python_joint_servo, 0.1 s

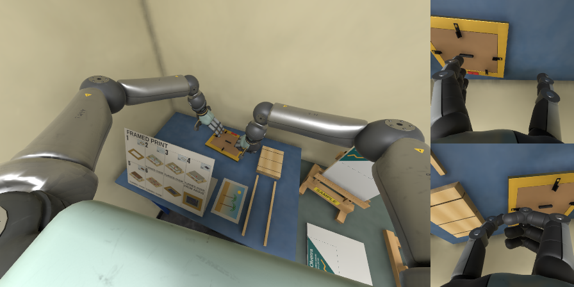R joints 83 15 -101 86 -71 -22 87, 590 -34 94, 29 0 -96, 28 96 9, 0, tips 0 -1 145, 23 11 109, 0 11 109, -23 11 108. L joints 87 33 -104 73 -57 0 22, 685 198 106, 24 -17 -96, 32 94 -9, 126, tips 0 76 145, 23 -74 147, 0 -74 146, -23 -73 147. Torso joints 851. Base. Head 15 52. Camera 129 20 710, 59 16 -79, 25 -97 0
right.servo_j([1.455, 0.263, -1.755, 1.507, -1.247, -0.376, 1.518])
right.gripper.move(0.000)
right.move_thumb(0.000, -0.001, 0.145)
right.move_index(0.023, 0.011, 0.109)
right.move_middle(0.000, 0.011, 0.109)
right.move_ring(-0.023, 0.011, 0.108)
left.servo_j([1.513, 0.575, -1.810, 1.270, -0.999, 0.002, 0.391])
left.gripper.move(0.126)
left.move_thumb(0.000, 0.076, 0.145)
left.move_index(0.023, -0.074, 0.147)
left.move_middle(0.000, -0.074, 0.146)
left.move_ring(-0.023, -0.073, 0.147)
torso.move(0.851)
base.move(0.000, 0.000, 0.000)
head.move(0.257, 0.910)

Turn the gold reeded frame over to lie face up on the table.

right.move_thumb(0.000, -0.001, 0.146)
right.move_ring(-0.023, 0.011, 0.109)
left.servo_j([1.513, 0.575, -1.810, 1.269, -0.999, 0.002, 0.391])
left.gripper.move(0.123)
left.move_thumb(0.000, 0.068, 0.148)
left.move_index(0.023, -0.070, 0.149)
left.move_middle(0.000, -0.070, 0.148)
left.move_ring(-0.023, -0.069, 0.149)
base.move(0.000, 0.000, 0.001)
head.move(0.255, 0.909)
